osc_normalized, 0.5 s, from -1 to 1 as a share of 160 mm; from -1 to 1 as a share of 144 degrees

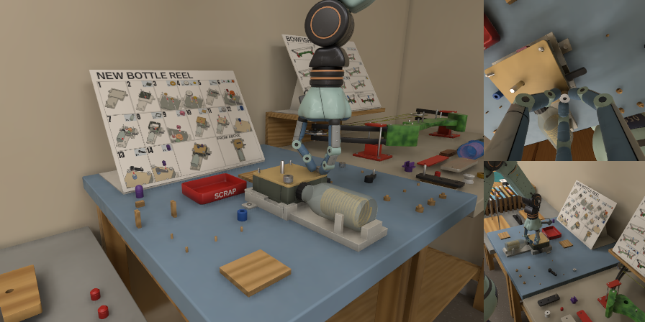R 344 143 77, 1 0 -100, -80 -60 -1, 14, tips 0 -15 147, 14 8 146, -13 6 146. Base. Camera -22 610 243, 77 -58 -26, -60 -80 -1

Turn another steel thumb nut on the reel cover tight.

[0.000, -0.003, -0.002, -0.003, 0.001, 0.267, 0.73, 0.000, -0.032, 0.004, 0.026, 0.004, 0.003, -0.019, 0.015, 0.003, 0.000, 0.000, 0.000]
